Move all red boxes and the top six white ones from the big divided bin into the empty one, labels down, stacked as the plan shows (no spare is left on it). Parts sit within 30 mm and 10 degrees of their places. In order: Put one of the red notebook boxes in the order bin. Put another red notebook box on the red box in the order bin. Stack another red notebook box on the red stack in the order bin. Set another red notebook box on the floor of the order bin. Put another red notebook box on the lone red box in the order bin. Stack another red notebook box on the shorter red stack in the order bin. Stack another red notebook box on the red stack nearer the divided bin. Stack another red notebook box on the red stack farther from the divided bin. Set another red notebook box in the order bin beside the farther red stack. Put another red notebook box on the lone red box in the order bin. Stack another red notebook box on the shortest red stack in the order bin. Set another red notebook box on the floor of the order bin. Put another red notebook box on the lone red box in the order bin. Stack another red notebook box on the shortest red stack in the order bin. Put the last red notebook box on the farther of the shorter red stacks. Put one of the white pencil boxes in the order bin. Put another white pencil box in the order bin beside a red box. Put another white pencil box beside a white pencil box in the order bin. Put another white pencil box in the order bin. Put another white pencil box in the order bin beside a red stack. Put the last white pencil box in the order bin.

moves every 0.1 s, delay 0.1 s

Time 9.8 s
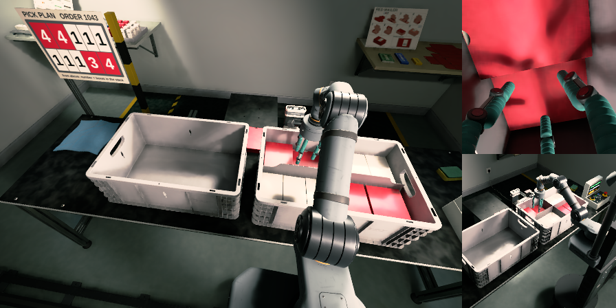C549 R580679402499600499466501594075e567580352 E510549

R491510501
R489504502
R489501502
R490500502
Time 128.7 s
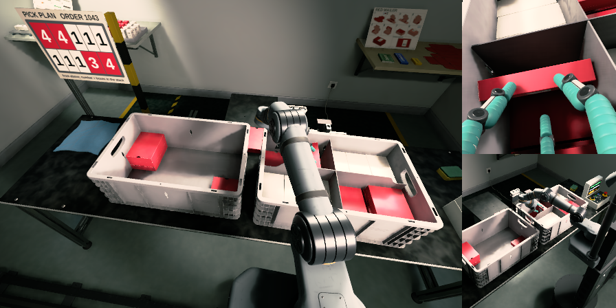C549 R588678400574566486517462409072e540599361 E510549

hold
R499499499
hold
R501501500500500501500
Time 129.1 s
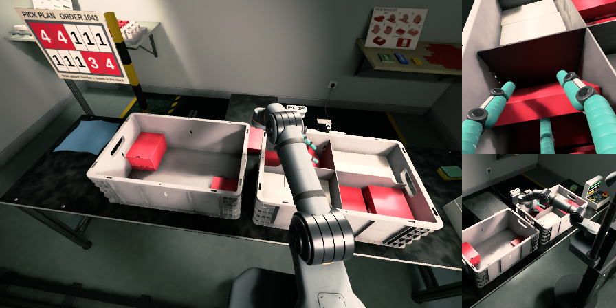C549 R588677401577562487515461409074e538600361 E510549

R504506499501500507500
R508513498502500514500
R510518498502500518500
R507519499503500518500
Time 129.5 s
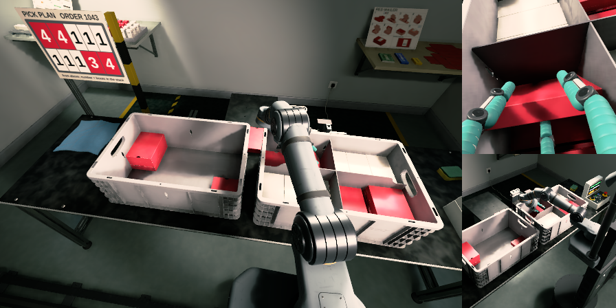C549 R590680400571570488519464408074e543596360 E510549

R503512500502500511500
R500504500501500504500
hold
hold
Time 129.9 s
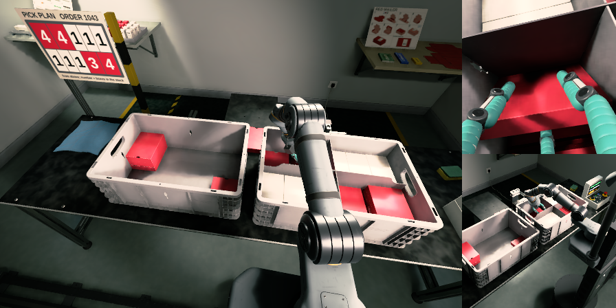C549 R591685400558581490524471408074e550592359 E510549

R500500500500500501460
R500500500500500500460
R501500500500500500460
R500500500500500500460
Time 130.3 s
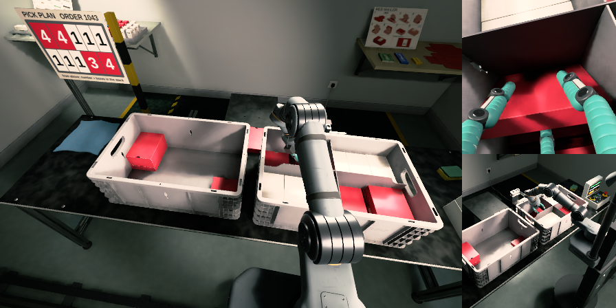C549 R591685400558581490524471408070e550592359 E510549

R501500500500500500460
R500500500500500500460
R499501500500500500463
hold
